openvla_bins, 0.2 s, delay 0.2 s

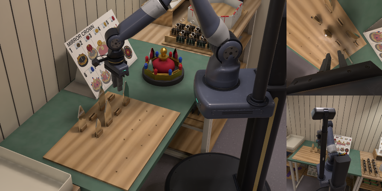R -108 -39 1668, 1 80 60, -62 -46 64, 24. Base. Camera 1119, -1 -81 -59

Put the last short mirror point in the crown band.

110 147 108 129 104 112 56 128 128 128
